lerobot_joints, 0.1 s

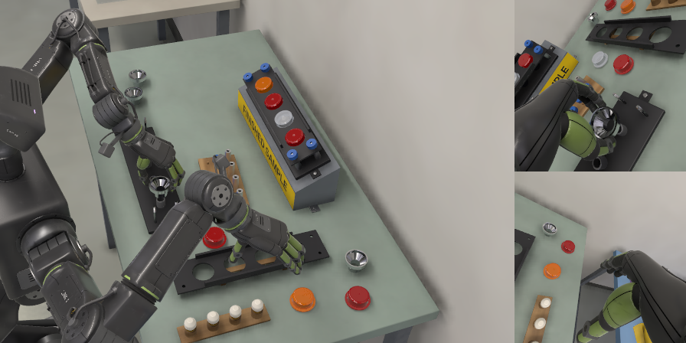R joints 14 114 20 104 -84 90 -133, 371 -456 252, 0 0 -100, 87 -50 0, 96, tips 15 -12 123, 21 106 124, 4 106 125, -13 107 122, -28 104 102. L joints 119 26 -94 128 81 -65 70, 342 -31 91, 0 0 -100, -77 64 -1, 46, tips 15 -17 124, 24 -78 125, 6 -78 125, -10 -43 56, -22 -42 51. Torso joints 301. Base. Camera -95 -1113 1261, 40 60 -70, 86 -51 5
{"right_j1.pos": 13.5, "right_j2.pos": 114.4, "right_j3.pos": 20.5, "right_j4.pos": 104.4, "right_j5.pos": -84.2, "right_j6.pos": 90.1, "right_j7.pos": -133.0, "right_grip.pos": 100, "right_thumb_x.pos": 15.0, "right_thumb_y.pos": -12.0, "right_thumb_z.pos": 123.1, "right_index_x.pos": 21.1, "right_index_y.pos": 105.6, "right_index_z.pos": 124.2, "right_middle_x.pos": 4.0, "right_middle_y.pos": 106.3, "right_middle_z.pos": 125.3, "right_ring_x.pos": -12.5, "right_ring_y.pos": 106.7, "right_ring_z.pos": 121.6, "right_little_x.pos": -28.1, "right_little_y.pos": 104.4, "right_little_z.pos": 102.2, "left_j1.pos": 118.8, "left_j2.pos": 26.0, "left_j3.pos": -93.8, "left_j4.pos": 127.9, "left_j5.pos": 81.0, "left_j6.pos": -64.9, "left_j7.pos": 69.8, "left_grip.pos": 48, "left_thumb_x.pos": 15.3, "left_thumb_y.pos": -16.9, "left_thumb_z.pos": 124.1, "left_index_x.pos": 23.7, "left_index_y.pos": -77.8, "left_index_z.pos": 125.2, "left_middle_x.pos": 6.4, "left_middle_y.pos": -78.2, "left_middle_z.pos": 124.9, "left_ring_x.pos": -10.1, "left_ring_y.pos": -42.8, "left_ring_z.pos": 55.9, "left_little_x.pos": -22.0, "left_little_y.pos": -41.9, "left_little_z.pos": 50.7, "t1.pos": 301.1, "forward.pos": 0.0, "left.pos": 0.0, "turn_left.pos": 0.0}

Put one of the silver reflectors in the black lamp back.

{"right_j1.pos": 13.5, "right_j2.pos": 114.4, "right_j3.pos": 20.5, "right_j4.pos": 104.4, "right_j5.pos": -84.2, "right_j6.pos": 90.1, "right_j7.pos": -133.1, "right_grip.pos": 100, "right_thumb_x.pos": 14.9, "right_thumb_y.pos": -12.0, "right_thumb_z.pos": 123.1, "right_index_x.pos": 21.1, "right_index_y.pos": 105.6, "right_index_z.pos": 124.3, "right_middle_x.pos": 3.9, "right_middle_y.pos": 106.3, "right_middle_z.pos": 125.3, "right_ring_x.pos": -12.6, "right_ring_y.pos": 106.7, "right_ring_z.pos": 121.6, "right_little_x.pos": -28.2, "right_little_y.pos": 104.3, "right_little_z.pos": 102.2, "left_j1.pos": 116.2, "left_j2.pos": 26.0, "left_j3.pos": -95.8, "left_j4.pos": 129.7, "left_j5.pos": 76.1, "left_j6.pos": -64.1, "left_j7.pos": 72.6, "left_grip.pos": 33, "left_thumb_x.pos": 16.3, "left_thumb_y.pos": -33.9, "left_thumb_z.pos": 121.1, "left_index_x.pos": 22.8, "left_index_y.pos": -68.6, "left_index_z.pos": 123.5, "left_middle_x.pos": 6.3, "left_middle_y.pos": -69.1, "left_middle_z.pos": 123.0, "left_ring_x.pos": -10.4, "left_ring_y.pos": -42.2, "left_ring_z.pos": 56.2, "left_little_x.pos": -21.5, "left_little_y.pos": -41.4, "left_little_z.pos": 51.0, "t1.pos": 301.1, "forward.pos": 0.0, "left.pos": 0.2, "turn_left.pos": 0.0}
